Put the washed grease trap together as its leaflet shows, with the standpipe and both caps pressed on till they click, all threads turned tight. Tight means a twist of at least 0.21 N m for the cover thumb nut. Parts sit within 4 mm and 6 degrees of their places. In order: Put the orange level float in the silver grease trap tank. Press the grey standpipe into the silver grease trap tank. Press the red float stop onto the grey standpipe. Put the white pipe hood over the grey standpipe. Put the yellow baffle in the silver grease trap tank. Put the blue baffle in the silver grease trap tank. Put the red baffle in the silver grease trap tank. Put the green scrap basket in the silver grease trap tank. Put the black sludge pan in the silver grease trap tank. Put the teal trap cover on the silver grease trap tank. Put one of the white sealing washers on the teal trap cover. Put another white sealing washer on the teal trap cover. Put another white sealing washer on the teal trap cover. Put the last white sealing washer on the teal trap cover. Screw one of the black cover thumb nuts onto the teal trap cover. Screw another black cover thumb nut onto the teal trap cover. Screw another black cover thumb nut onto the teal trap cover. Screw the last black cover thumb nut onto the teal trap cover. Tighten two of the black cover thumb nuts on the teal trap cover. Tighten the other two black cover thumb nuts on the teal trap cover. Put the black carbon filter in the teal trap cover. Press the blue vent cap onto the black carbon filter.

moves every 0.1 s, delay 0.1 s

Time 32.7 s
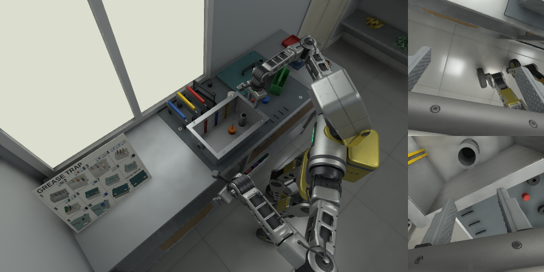C559 R564760454501600500456500590053e623701495 L522742329483595526570493572110e573682256

hold
B500500504
B500500515
B500500531
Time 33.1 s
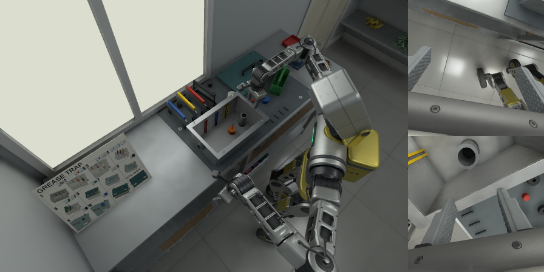C559 R564760454501600500456500590053e623701495 L522742328483595526569493572110e574682256

L500500499 B500500546
R499500499 L500500498 B500500558
B500500566
R500500499 B500500570
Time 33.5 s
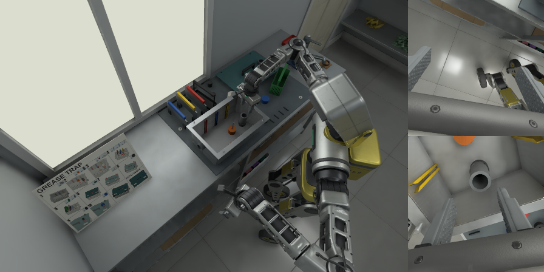C559 R553760444501600500445500583053e606701492 L528742314480595524560493580110e588682249

B500500569
B500500564
B500500554
B500500542
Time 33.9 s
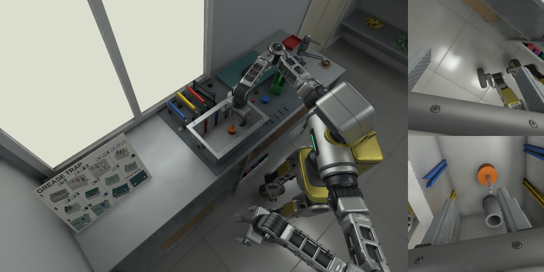C559 R539760425501600501429500570053e581701483 L541742293475595519542493590110e613683242

L500500501 B500500527
R500500501 B500500511
R500500502 L499500501
hold
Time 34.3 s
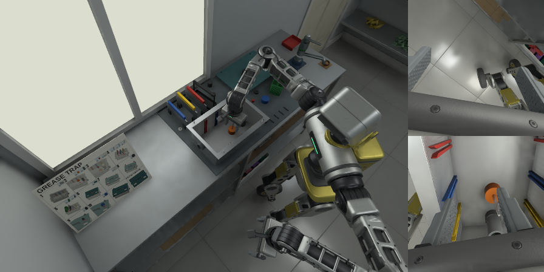C559 R534760416501600501423500564053e571701478 L548742284474595517534493594110e625683240

hold
hold
R509491517500499500485
R519484535
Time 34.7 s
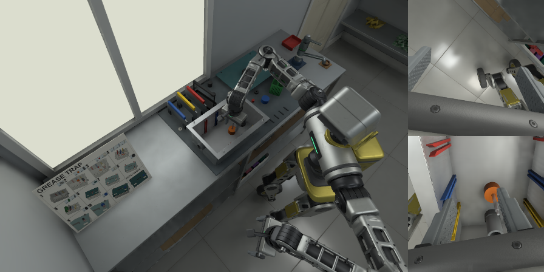C559 R535760417500600501423500564053e572701478 L547742285474595517534493594110e624682240

R527488548500498500500
R531497555500498500500
R532501558500498500500
R532501559500498500500
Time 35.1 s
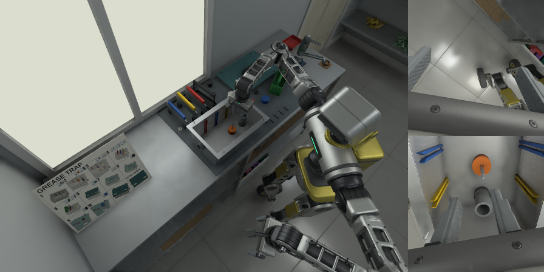C559 R545755436500600500422500562038e592705490 L547742285474595517534493594110e624682240

R532502558500497500500
R532504558e564520501
R532509558501498500500e562522495
R531516557501498500500
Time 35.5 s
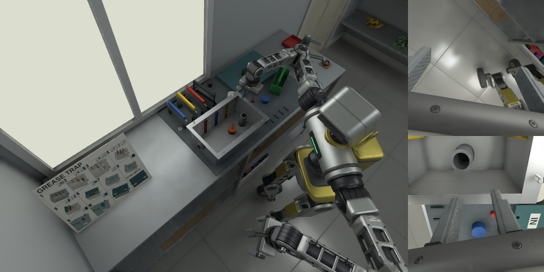C559 R559756461500600500419500559038e622713495 L547742285474595517534493594110e624682240

R529526553501498499500
R526535548501498499500
R521545539e528507489
R515551529500499500500e518508492
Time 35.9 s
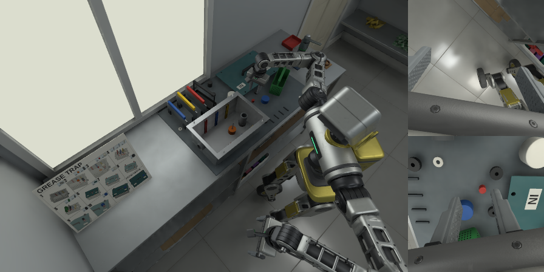C559 R572767483500600500418500557038e643718490 L547742285474595517534493594110e624682240

R509554518e506503497
R505550509e499502500
R502531503
R500511501
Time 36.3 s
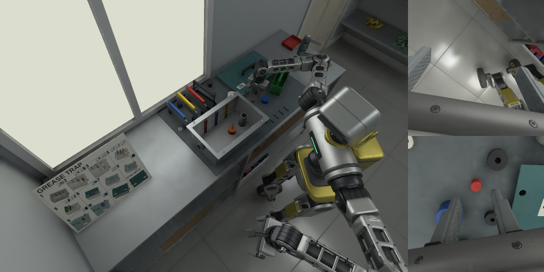C559 R576789492501600499417501556038e647721488 L547742285474595517534493594110e624682240

hold
hold
R501510499
R501520499
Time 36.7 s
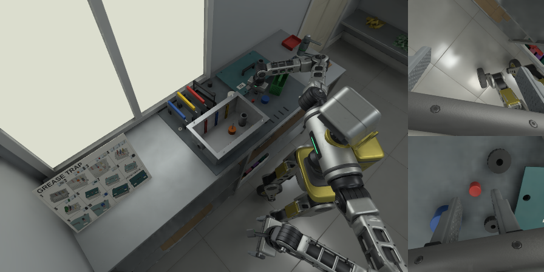C559 R576792492500600500417500556038e647721488 L547742285474595517534493594110e624682240

R501522500
R500518500
R500511500
R500505500e500505499
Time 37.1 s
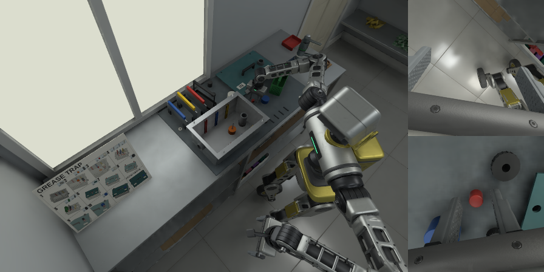C559 R577801492500600500417500556038e644721489 L547742285474595517534493594110e624682240

Re502503499
hold
hold
R500499500500500500471
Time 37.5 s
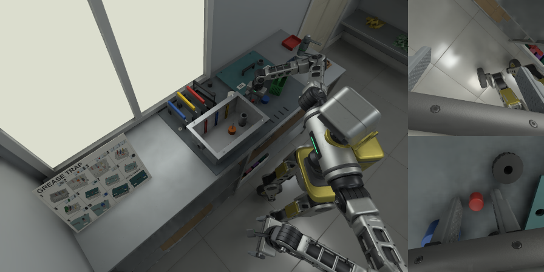C559 R577802492500600500417500556038e644721489 L547742285474595517534493594110e624682240

R500500500
hold
hold
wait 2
R499476499
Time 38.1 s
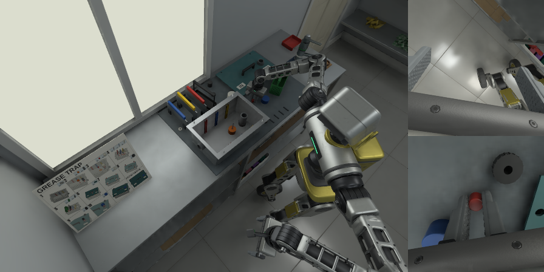C559 R577802492500600500417500556017e644721489 L547742285474595517534493594110e624682240

R498451498e512496496
R498441494e510499496
R495442490e503499499
R490445485e492496504
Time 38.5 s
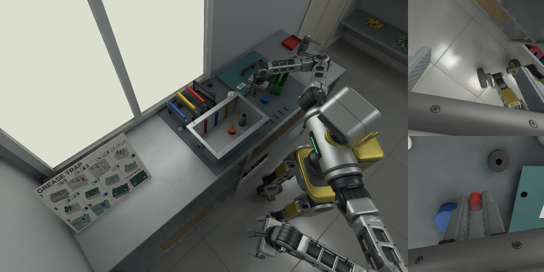C559 R576785491500600500417500556017e648720488 L547742285474595517534493594110e624682240

R485449478e483496508
R481457469
R476465462
R472477456
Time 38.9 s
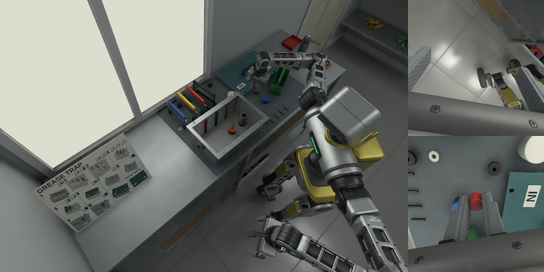C559 R570764482500600500417500556017e641719490 L547742285474595517534493594110e624682240

R470487452
R469495451
R469500451
R469503450
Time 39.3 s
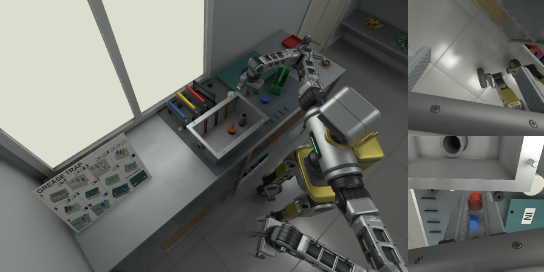C559 R558757462500600500417500556017e621712495 L547742285474595517534493594110e624682240

R469504451
R470508453
R474513459e452489484
R484510475
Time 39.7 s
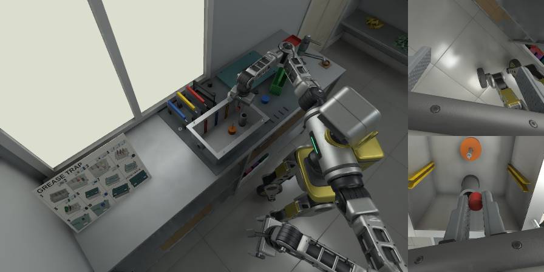C559 R544759441501600500417500556017e596707491 L547742285474595517534493594110e624682240

R493503491
hold
hold
hold
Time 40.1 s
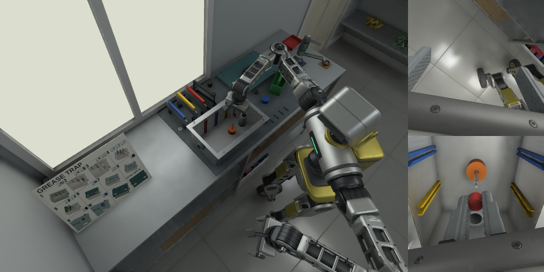C559 R540761434500600500417500556017e588705488 L547742285474595517534493594110e624682240

hold
R501510501
R501520501
R501522501
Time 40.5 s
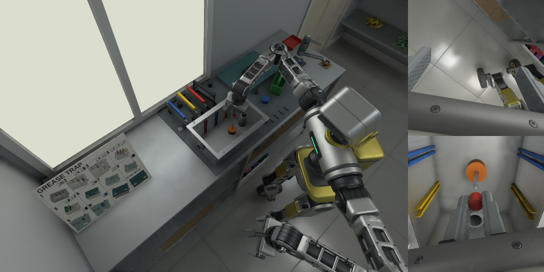C559 R540764434500600500417500556017e588705488 L547742285474595517534493594110e624682240

R500518500
R500514500
R500512500
R500507500
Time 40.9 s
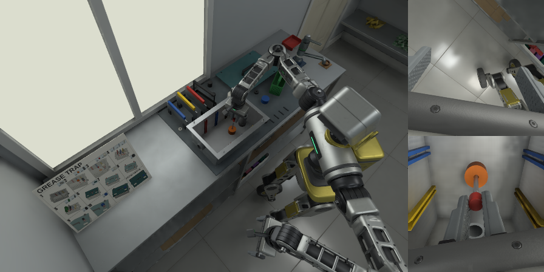C559 R540772435500600500417500556017e588707488 L547742285474595517534493594110e624682240

hold
hold
R500506500
R500511500
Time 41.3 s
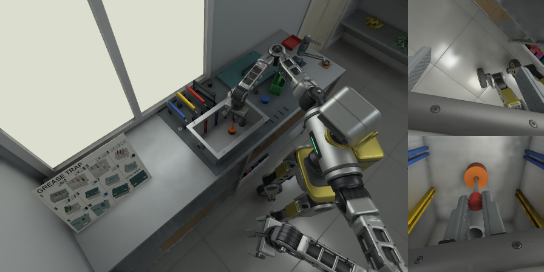C559 R540773435500600500417500556017e588707488 L547742285474595517534493594110e624682240

R500513500
R500514500
R500515500
R500514501500500499500
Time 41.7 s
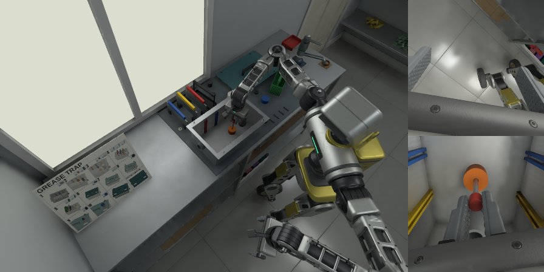C559 R540775434499600500417499556017e587708488 L548742285474595517534493594110e624682240

hold
R501512501
R501511501
R501505501
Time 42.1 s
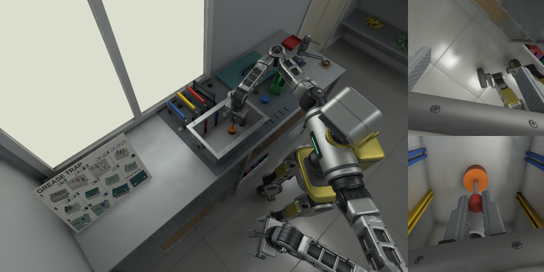C559 R540776434499600500417499556017e587708488 L548742285474595517534493594110e624682240

R500499501
R500498501
hold
hold
